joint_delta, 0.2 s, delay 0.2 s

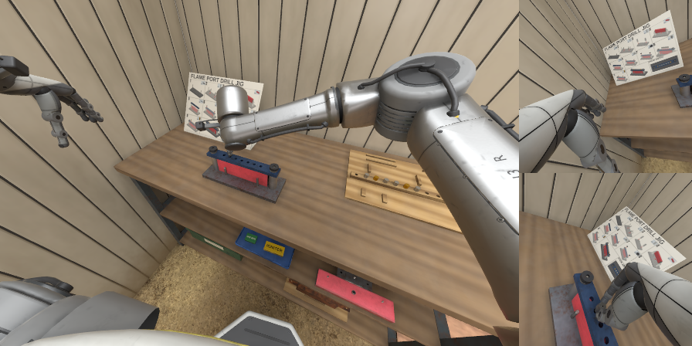R joints 106 14 -92 92 65 -59 83, 606 249 133, 0 0 -100, 88 48 0, 3, tips 16 37 134, 18 63 135, 7 49 68, -11 47 60. L joints -10 81 49 130 79 -102 46, 415 562 284, 0 0 -100, -94 -35 0, 104, tips 9 10 133, 25 -112 135, 6 -113 135, -11 -113 131. Torso joints 659. Base. Camera 134 23 512, 70 17 -70, 24 -97 0

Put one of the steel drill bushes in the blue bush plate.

R494498496500491502504497t503513496i502489496m500500500r500500500 B500500500
